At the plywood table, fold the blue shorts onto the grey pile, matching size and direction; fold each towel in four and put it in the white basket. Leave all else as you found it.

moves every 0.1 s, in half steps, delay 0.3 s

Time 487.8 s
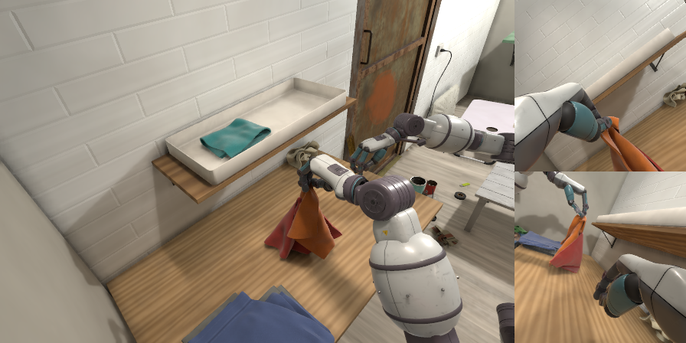C538 R579684467458587475413454485000t519565645i531564651m505568651e731686486 L521637400460581542548558434000t543438648i524431654m507443649e581684278

R501488490495504506500t502475509i499512504m500508504 L513456507506500505500t478481492
R499488492495502506500t502471509i500515504m500512504 L513456507506500505500
R499488492495502506500t502475509i499512504m500509504 L513458509506500503500
R499488492495504506500t502471509i500516504m500512504 L513456509506500503500
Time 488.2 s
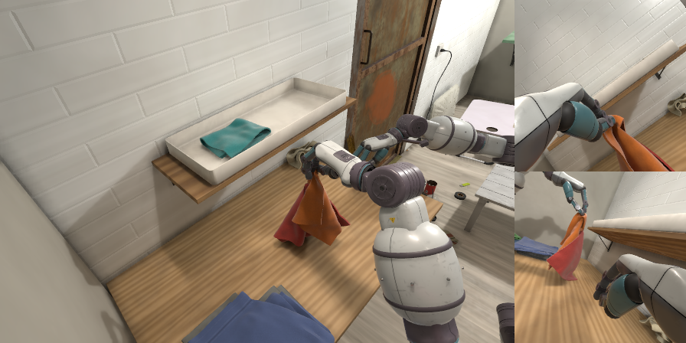C538 R579681465453584474415449489000t519565644i531564651m505568651e732688484 L524627402458579545547561436000t551440647i536431655m507443649e579682282

R499488492495504506500t502489503i499505501m501501500 L513456509506500505500
R499488490497504508500t501494501i499504500m501503500 L513456507506500505500
R501490492497502506500t501494500i499506500m501505500 L511460507
R500494496498502504500t500490500i500509500m500509500 L506476505502500502500
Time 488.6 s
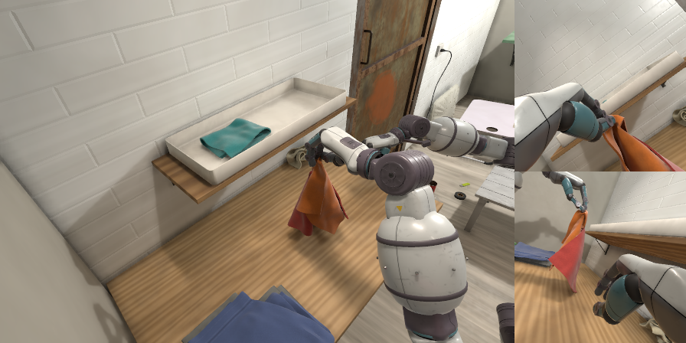C538 R579678464449582472416446493018t521539653i531578654m505578655e733690482 L526618404456576548545565439000t551440647i536431655m507443649e577679286

Rt500489500i500511500m500511500
Rt500488500i500511500m500511500
Rt500489500i500511500m500511500
Rt500488500i500511500m500511500
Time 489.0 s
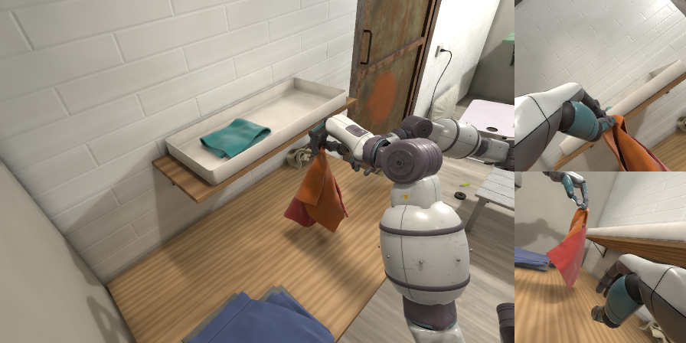C538 R578676462446579471418443496033t521531653i530585654m506585654e734692481 L528612405455574549544567440000t551440647i536431655m507443649e575676289

Rt500490500i500509500m500510500
Ri500506500m500506500
hold
hold
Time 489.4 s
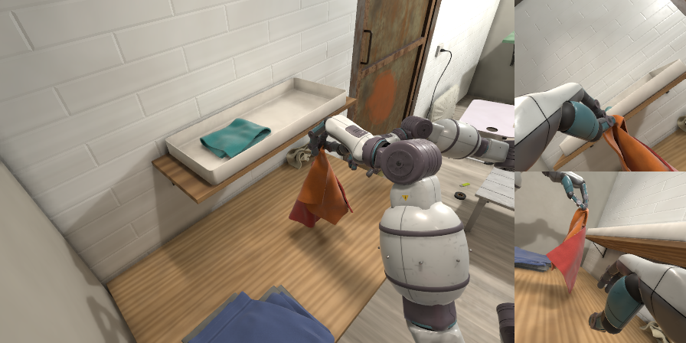C538 R578676462446579471418442496061t521517653i530599654m506599654e734692480 L528612405455574549544567440000t551440647i536431655m507443649e575676289

hold
hold
hold
hold
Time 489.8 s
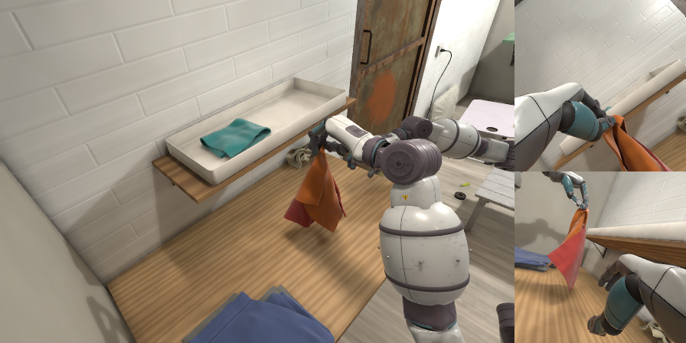C538 R578676462446579471418442496069t521513653i530603654m506603654e734692480 L528612405455574549544567440000t551440647i536431655m507443649e575676289

hold
hold
hold
hold
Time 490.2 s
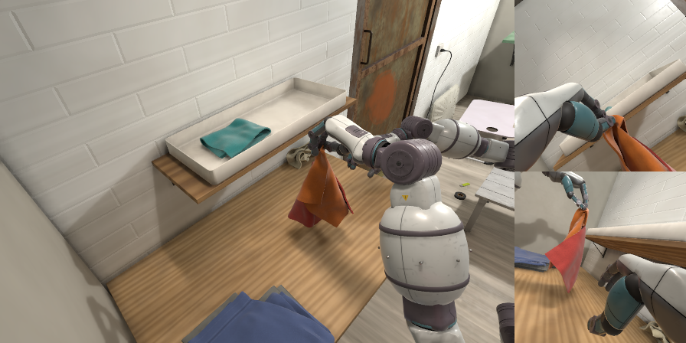C538 R578676462446579471418442496069t521513653i530603654m506603654e734692481 L528612405455574549544567440000t551440647i536431655m507443649e575676289

hold
hold
hold
hold
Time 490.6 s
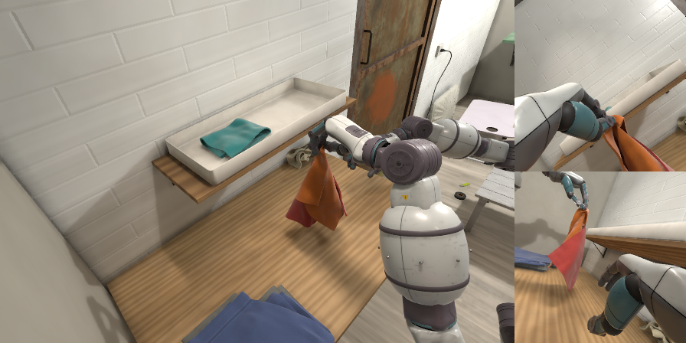C538 R578676462446579471418442496069t521513653i530603654m506603654e734692481 L528612405455574549544567440000t551440647i536431655m507443649e575676289

hold
hold
hold
R500500498502500500500t500501500i500499500m500499500
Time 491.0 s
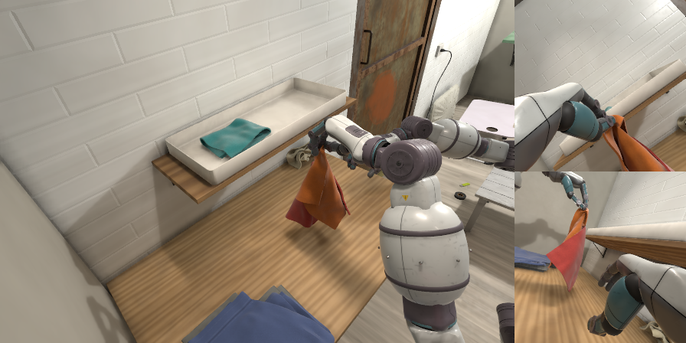C538 R578676462446579471418442496069t521513653i530603654m506603654e734692481 L528612405455574549544567440000t551440647i536431655m507443649e575676289

R499498490507498507500t500501500m500499500 L500498502502496500500
R496498481515496514500 L498498504502492500500
R496498477520494516500 L497498506500490500500
R496498477520494516500t500501500 L495498506500490500500i493524489
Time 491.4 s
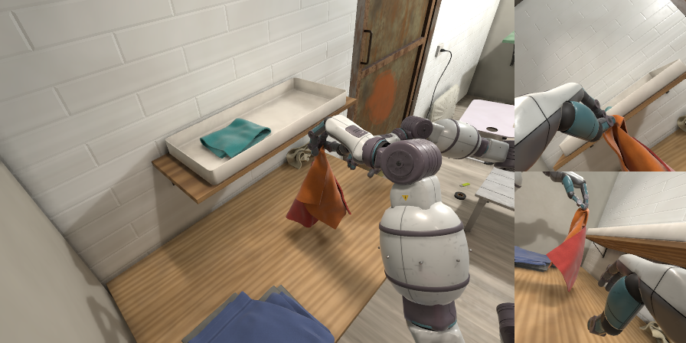C538 R578676462446579472419442495069t521513653i530603654m506603654e734692481 L528612405455574549544567440000t551440647i536431655m507443649e575676289

R496496477520494516500 L495500508500492500500
R494498477520494518500 L497500508500492500500
R494496477520494518500i500499500m500499500 L497498506500490500500
R494498479520494518500t500501500i500498500m500498500 L497498506500490500500
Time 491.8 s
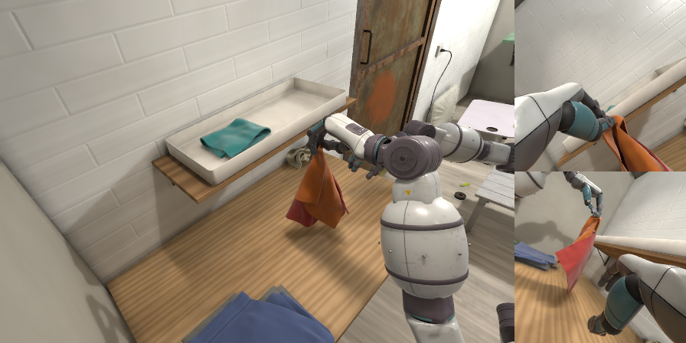C538 R577676458438576481426435483068t521514653i530602654m506602654e735694479 L527611406452574547548567444000t548439647i531431655m507443649e575676292

R496498479520494516500t500503500m500499500 L497498506500490500500
R496500477520494516500t500501500m500499500 L495500506500490500500
R496498477520494518500t500503500i500498500m500499500 L495498506500490502500
R496498477520494518500t500501500i500499500 L497498508500490502500
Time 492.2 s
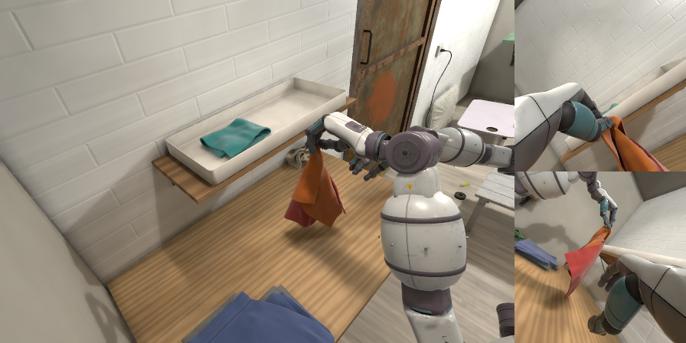C538 R575675454429569489436429470066t521515653i530601654m506601654e735695477 L526611407449574544552567447000t545439648i528431655m507443649e575676295

R496498479518496516500t500503500i500498500m500499500e502504496 L497500508500490500500
R494498479518494516500t500501500i500499500m500499500e500504498 L497500506500490500500
R494500479520494518500t500499500m500499500e502496504 L495500506500492500500
R494498479520494518500t500499500m500499500 L495498506500492500500e497492512
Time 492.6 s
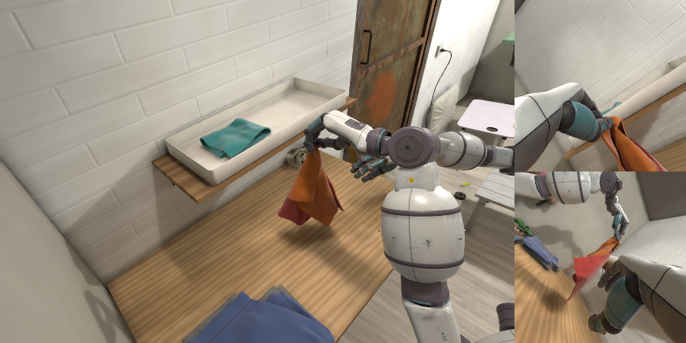C538 R574674449421561496446428457062t521517653i530599655m506600654e737695477 L525611409446574540555567450000t545439648i528431655m507443649e575676298

R494500479520494516500m500499500 L497498508500490500500e497492512
R494498479520494516500t500501500i500499500m500498500 L497498508500490500500
R494498477521494512500t500503500i500498500m500499500 L497500506500492500500
R492496477523494510500t500501500i500499500m500499500 L496500504500492500500
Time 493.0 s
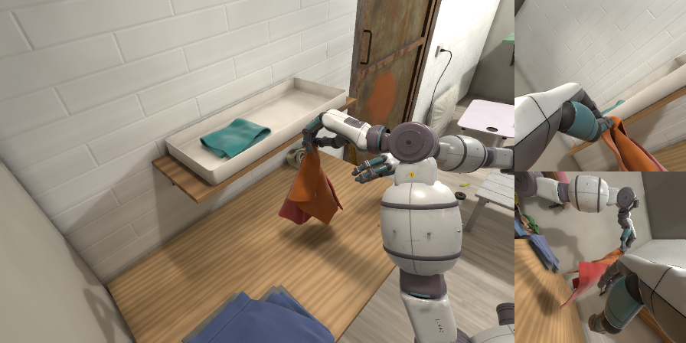C538 R573673445414551501457429444061t521517653i530599655m506599654e737695478 L524611410444574536558567454000t545439648i528431655m507443649e575675301

R490496477523494508500t500503500i500498500m500499500 L498498502500494500500
R490496479523494508500t500507500i500496500m500497500 L498498504500494500500
R490498477523494506500t500501500i500499500m500499500 L498500504500494500500
R490496477523494506500t500504500i500497500m500498500 L497500506500494500500
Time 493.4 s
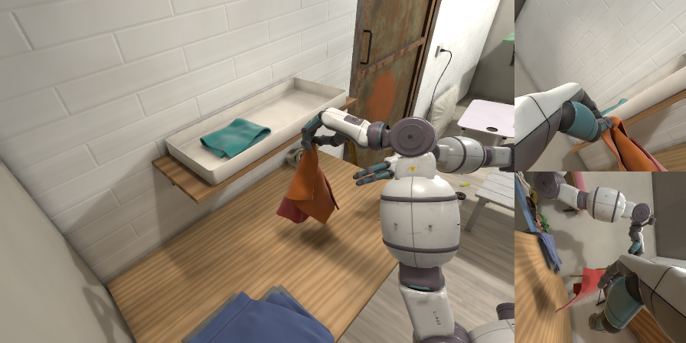C538 R571673441410543505466436432058t521519653i530597655m506598654e736693479 L523611411442574533561567457000t545439648i528431655m507443649e575674304

R490496477523494506500t500498500i500501500 L498498504500494500500
R490496479525494507500t500499500i500499500 L498498504500494500500
R490496479523492508500 L498500502500494500500
R490496479523492508500t500501500i500499500m500499500e479496506 L498500504500494500500
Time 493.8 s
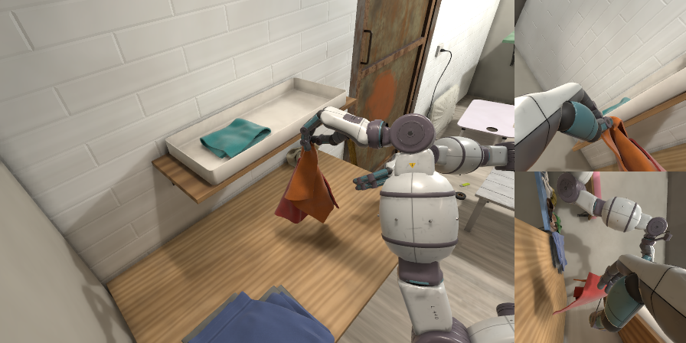C538 R569672436407537508472447420052t522523653i530595655m506596654e732692481 L523611411440574531563567460000t545439648i528431655m507443649e575673306

R490496479523494506500t500504500i500498500e479500504 L498498504500494500500
R490496477523494506500t500501500i500499500m500499500 L498498504500494500500
R490496479523494506500t500502500i500498500m500499500 L498498504500494500500
R490498479523494506500t499500500i500499500m500498500 L500500504500494500500
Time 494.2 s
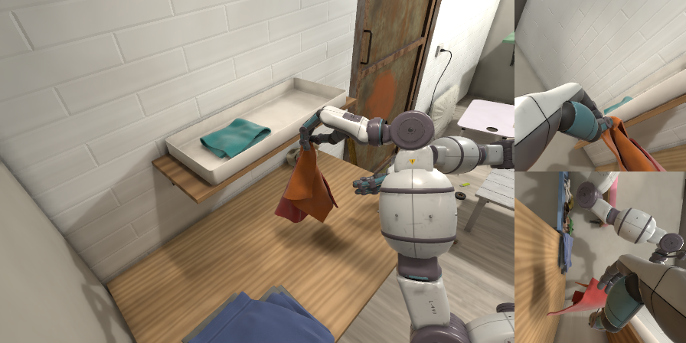C538 R567671432405530509479460411052t521522653i530594655m506594654e728691483 L522611412439574528564567462000t545439648i528431655m507443649e575673308

R490496479523494508500t500502500i500498500m500499500 L498498504500494502500
R490496479523494508500t500501500i500499500m500499500 L498498504500494502500
R490496479523494506500t500503500i500498500 L498498504500494500500e494488501
R490496479525494507500t500501500i500499500m500498500 L498500504500494500500e490482495
